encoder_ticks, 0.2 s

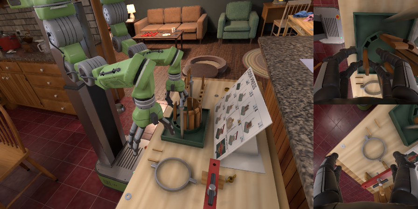R joints 24 0 88 22 124 143 46, 509 -391 231, 0 0 -100, 60 80 0, 126, tips 18 -74 147, 18 74 147, -18 74 147, -18 -74 147. L joints -31 3 65 37 48 -131 -101, 496 -50 139, 0 0 -100, 100 0 0, 46, tips 18 31 147, 18 -31 147, -18 -13 147, -18 12 147. Torso joints 742. Base. Camera 716 -755 668, -35 74 -58, 93 35 -11
2324,2051,3052,2297,3459,3673,2576,126,18,-74,147,18,74,147,-18,74,147,-18,-74,147,1698,2076,2790,2465,2592,555,896,46,18,31,147,18,-31,147,-18,-13,147,-18,12,147,742,0,0,2048

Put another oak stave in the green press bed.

2324,2051,3052,2296,3459,3673,2576,126,18,-74,147,18,74,147,-18,74,147,-18,-74,147,1697,2078,2792,2462,2593,552,898,48,18,32,147,18,-32,147,-18,-14,147,-18,14,147,742,0,0,2048
